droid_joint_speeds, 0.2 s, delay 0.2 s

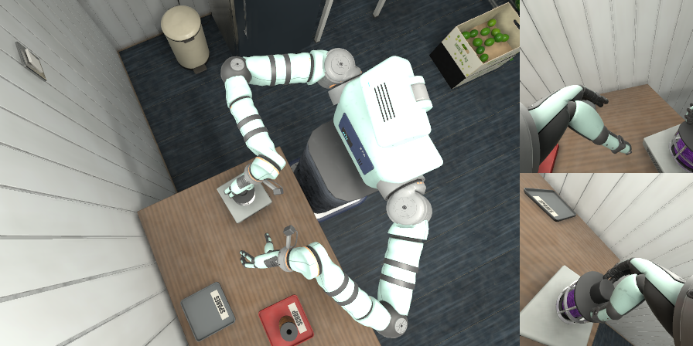R joints 98 43 -73 113 97 -110 128, 476 -23 160, 1 0 -100, 100 -2 1, 52, tips 8 7 104, 17 72 105, 3 71 105. L joints 63 69 -32 123 90 -86 116, 504 155 233, 14 -57 -81, -97 -23 0, 77, tips 13 6 104, 18 -82 106, 4 -86 106. Torso joints 250. Camera 473 141 1154, -7 -19 -98, -92 40 -1

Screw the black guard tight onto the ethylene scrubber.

[0.12, 0.03, 0.04, 0.00, 0.15, -0.04, 0.00, 0.18, 0.009, -0.045, 0.000, -0.002, 0.047, 0.000, 0.000, 0.048, 0.000, 0.00, 0.01, 0.00, 0.01, 0.00, 0.00, 0.01, 0.04, 0.000, 0.000, 0.000, 0.000, 0.000, 0.000, 0.000, 0.000, 0.000, 0.000]
